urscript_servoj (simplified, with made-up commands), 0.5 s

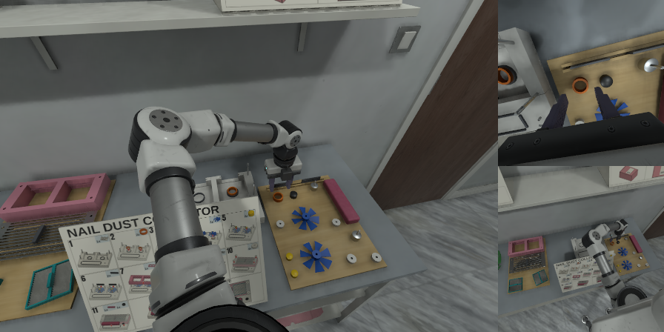R joints -16 105 114 93 75 66 110, 729 -233 76, 0 0 -100, 0 -100 0, 51. Torso joints 678. Base. Camera 250 -17 673, 70 -15 -70, -21 -98 0
servoj([-0.2855, 1.8338, 1.9921, 1.6259, 1.3019, 1.1511, 1.9201])
rq_move(138)
set_torso([0.678])
set_base([0.000, 0.000, 0.0000])

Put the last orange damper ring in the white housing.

servoj([-0.2714, 1.7916, 2.0260, 1.6113, 1.3394, 1.1190, 1.9112])
set_base([0.000, 0.000, 0.0001])
